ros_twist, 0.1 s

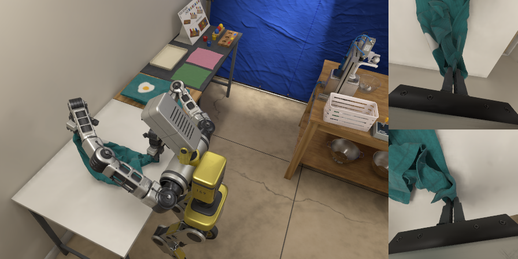R 294 -132 44, 0 0 -100, -9 -100 0, 5. L 589 75 317, 20 -1 -98, 7 100 0, 5. Base. Camera -274 738 1385, 25 -64 -73, -91 -41 4

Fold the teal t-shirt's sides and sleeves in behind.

right_twist: {linear: {x: -0.001, y: -0.020, z: -0.037}, angular: {x: 0.00, y: 0.00, z: 0.00}}
right_gripper: {position: 0.020}
left_twist: {linear: {x: 0.000, y: 0.000, z: 0.000}, angular: {x: 0.00, y: 0.00, z: 0.00}}
left_gripper: {position: 0.006}
cmd_vel: {linear: {x: 0.000, y: 0.000}, angular: {z: 0.00}}
